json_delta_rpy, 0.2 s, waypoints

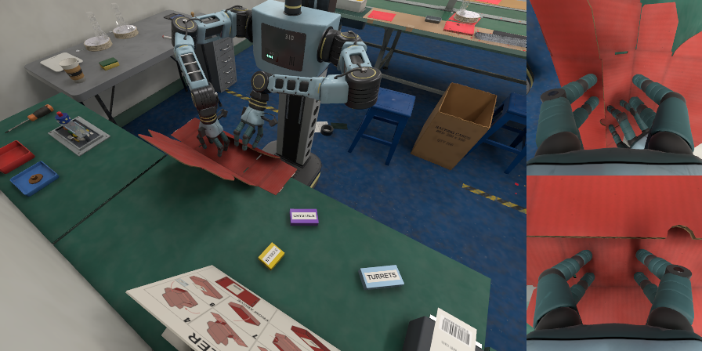R 513 -48 817, 1 0 -100, 0 100 0, 57, tips 18 -37 131, 19 37 131, -19 38 131, -19 -38 131. L 471 77 868, 52 -1 -85, 85 -2 52, 46, tips 18 32 131, 19 -31 131, -19 -31 131, -19 32 131. Base. Camera 968 498 1489, -51 -36 -78, -56 83 -1

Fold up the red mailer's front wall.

{"right": {"position": {"x": -0.7, "y": -0.5, "z": -11.9}, "rotation": {"roll": -0.5, "pitch": 0.1, "yaw": 0.4}, "grip": 0.61, "thumb": {"thumb_x": 0.1, "thumb_y": -2.4, "thumb_z": 0.7}, "index": {"index_x": 0.0, "index_y": 8.0, "index_z": 1.0}, "middle": {"middle_x": 0.0, "middle_y": 1.0, "middle_z": 0.6}, "ring": {"ring_x": 0.0, "ring_y": 1.9, "ring_z": 0.0}}, "left": {"position": {"x": -4.1, "y": -0.4, "z": 0.6}, "rotation": {"roll": 0.1, "pitch": -0.3, "yaw": 0.1}, "grip": 0.49, "thumb": {"thumb_x": 0.0, "thumb_y": 5.0, "thumb_z": 0.0}, "index": {"index_x": 0.0, "index_y": -8.0, "index_z": 1.0}, "middle": {"middle_x": 0.0, "middle_y": -6.0, "middle_z": 1.0}, "ring": {"ring_x": 0.0, "ring_y": 5.0, "ring_z": 0.0}}, "base": {"forward": 0.1, "left": -0.1, "turn_left": 0.0}}
